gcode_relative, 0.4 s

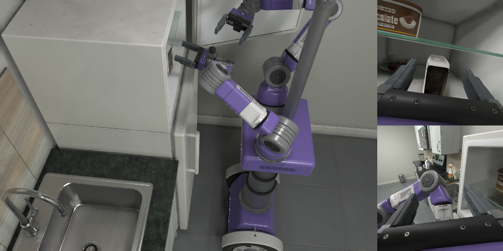R 249 -119 1440, 39 92 -10, 92 -38 13, 94. L 454 -223 1259, 96 -18 23, -18 -98 -1, 94. Camera 267 1010 2280, 8 -62 -78, -99 -12 -1

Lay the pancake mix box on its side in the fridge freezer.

T2 G91 G1 X-47.0 Y8.6 Z11.9 A1.9 B9.3 C0.1 S93.6
